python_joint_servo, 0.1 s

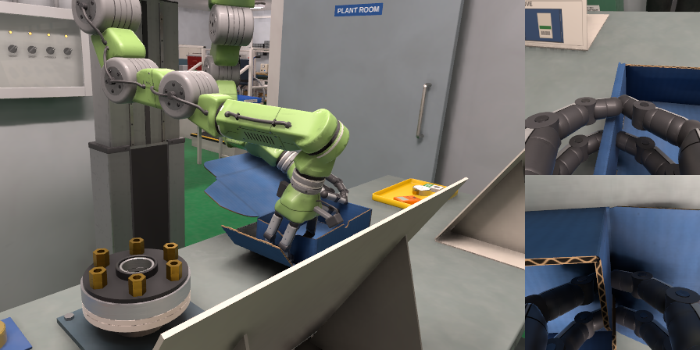R joints -9 25 47 16 137 128 -126, 553 -111 900, -25 0 -97, -1 -100 0, 0, tips 18 -9 143, 18 4 142, -18 7 143, -18 -5 143. L joints -28 -35 51 81 118 64 -60, 544 115 943, 84 21 -51, 18 -98 -10, 0, tips 18 10 143, 18 0 137, -18 -10 144, -18 9 143. Torso joints 772. Base. Camera 999 -722 1269, -62 74 -27, 76 65 5
right.servo_j([-0.157, 0.443, 0.816, 0.273, 2.387, 2.238, -2.205])
right.gripper.move(0.000)
right.move_thumb(0.018, -0.009, 0.143)
right.move_index(0.018, 0.004, 0.142)
right.move_middle(-0.018, 0.007, 0.143)
right.move_ring(-0.018, -0.005, 0.143)
left.servo_j([-0.485, -0.612, 0.890, 1.412, 2.058, 1.124, -1.054])
left.gripper.move(0.000)
left.move_thumb(0.018, 0.010, 0.143)
left.move_index(0.018, 0.000, 0.137)
left.move_middle(-0.018, -0.010, 0.144)
left.move_ring(-0.018, 0.009, 0.143)
torso.move(0.772)
base.move(0.000, 0.000, 0.000)

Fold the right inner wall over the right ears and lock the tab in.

right.servo_j([-0.157, 0.453, 0.782, 0.268, 2.397, 2.224, -2.197])
right.move_thumb(0.018, 0.010, 0.134)
right.move_index(0.018, -0.021, 0.126)
right.move_middle(-0.018, -0.021, 0.126)
right.move_ring(-0.018, 0.022, 0.125)
left.servo_j([-0.476, -0.586, 0.861, 1.362, 2.080, 1.119, -1.050])
left.move_thumb(0.018, -0.008, 0.133)
left.move_index(0.018, 0.017, 0.130)
left.move_middle(-0.018, 0.020, 0.125)
left.move_ring(-0.018, -0.017, 0.127)
torso.move(0.770)
base.move(0.000, 0.000, -0.001)
